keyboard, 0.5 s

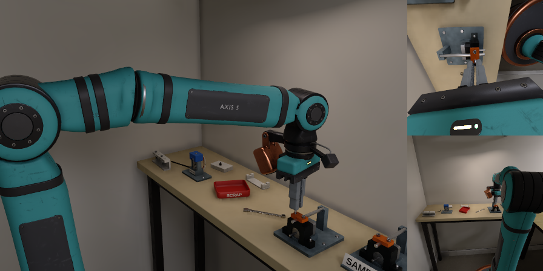R 209 426 798, 0 100 0, -70 0 -72, 7. Camera 526, 0 31 95, 100 1 0

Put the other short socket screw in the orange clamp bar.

> a1 f2 x7
